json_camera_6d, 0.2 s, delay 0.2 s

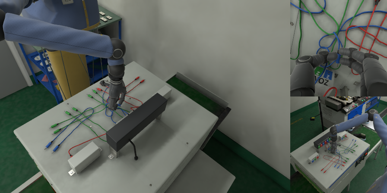R -156 46 1073, -9 67 74, 33 -68 65, 3, tips 0 -14 158, 15 9 160, -15 13 160. Base. Camera 887, 9 -66 -74
{"arm": {"position": [-0.156, 0.046, 1.073], "rotation": [-0.941, -0.303, 0.153, 0.326, -0.682, 0.654], "gripper": 0.003, "thumb": [0.000, -0.014, 0.158], "index": [0.015, 0.009, 0.160], "middle": [-0.015, 0.013, 0.160]}, "base": [0.000, 0.000, 0.000]}

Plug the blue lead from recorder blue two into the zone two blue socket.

{"arm": {"position": [-0.123, 0.079, 1.081], "rotation": [-0.734, -0.548, 0.401, 0.673, -0.506, 0.540], "gripper": 0.000, "thumb": [0.000, 0.003, 0.147], "index": [0.015, -0.006, 0.152], "middle": [-0.015, -0.001, 0.152]}, "base": [0.000, 0.000, 0.000]}
